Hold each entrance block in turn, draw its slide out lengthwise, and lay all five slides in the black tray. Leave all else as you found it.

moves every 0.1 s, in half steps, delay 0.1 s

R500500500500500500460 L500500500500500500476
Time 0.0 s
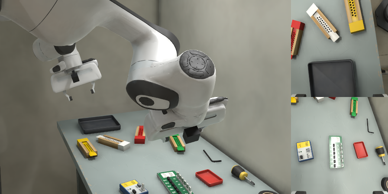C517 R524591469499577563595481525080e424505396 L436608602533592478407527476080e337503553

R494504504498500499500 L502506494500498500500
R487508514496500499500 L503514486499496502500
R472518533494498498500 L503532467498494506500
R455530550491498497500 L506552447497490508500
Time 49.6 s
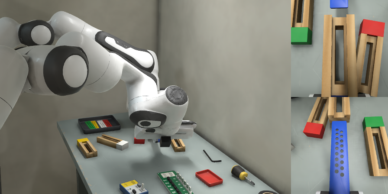C517 R514633552488578561599505514024e444544447 L506635608507589455401500486040e400544587

R494468506498498495500 L513500547499498496500
R480460514493496489500 L521496567500496494500
R457462534488492481500 L524496589501496492500
R431480552485490476500e441498528 L527504598501496490500
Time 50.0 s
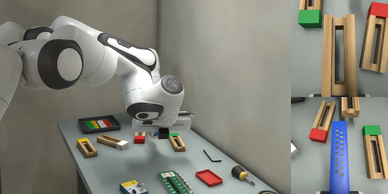C517 R511626554491580559599499516024e442541447 L509635620509589456401503485040e401551591

R415498562487488476500 L521526575501496492500
R412508558489486482500 L510546537500498494500
R422510549491488489500 L507544511
R435508541493490491500 L502530505
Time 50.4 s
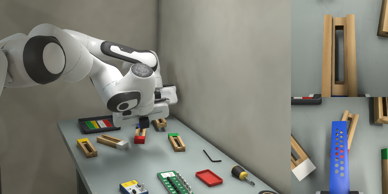C517 R494626566498586551596486526024e430542452 L513641632515589456402508484040e404566596

R454502529496492494500 L500516500
R471500515497494497500 L501510498500500500540
R489500507 L501506498
L501504498
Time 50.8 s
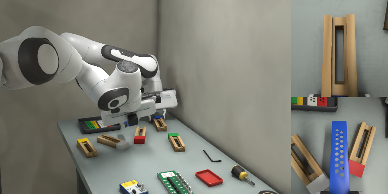C517 R485626572499588548593484532024e425544455 L513644633515589456402509484040e404569597

hold
hold
R500500500
L500500500
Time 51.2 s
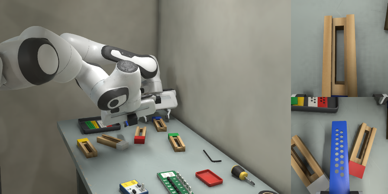C517 R485626572499588548593484532024e425544455 L513645633515589456402509484080e404569597

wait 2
R491502507 L499492502
R476506519501496498500 L499480504
R453510537503492499500 L495458507503498499500
R438512550503492499500 L494442506507498498500
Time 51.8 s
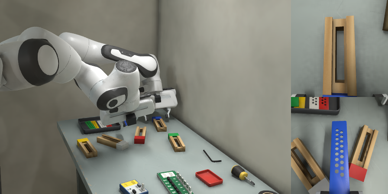C517 R482627574499588548593483533024e424545456 L513643633515589456402509484080e404569597

R432512557504492499500 L486438497515498494500
R432510557504490499500 L476446485522498491500
R435510554506490502500 L467448478525496490500e454382467
R423512564507488505500 L464448477524496491500
